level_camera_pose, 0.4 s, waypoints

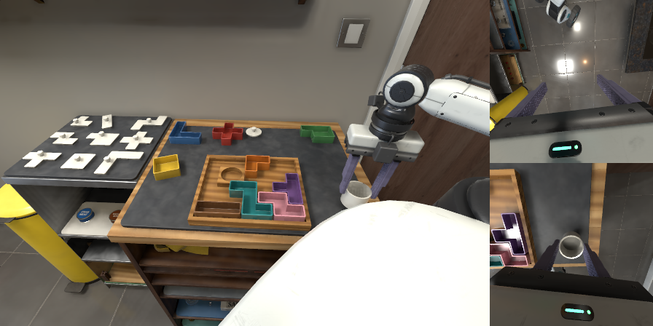R 279 404 381, 0 100 0, 97 0 -23, 59. L -467 353 -223, 0 100 0, 1 0 -100, 128. Base. Head -48 40. Camera 480, 0 64 77, 100 0 0
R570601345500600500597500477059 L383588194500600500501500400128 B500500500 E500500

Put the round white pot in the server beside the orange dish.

R550593351500600500598500481049 E501500
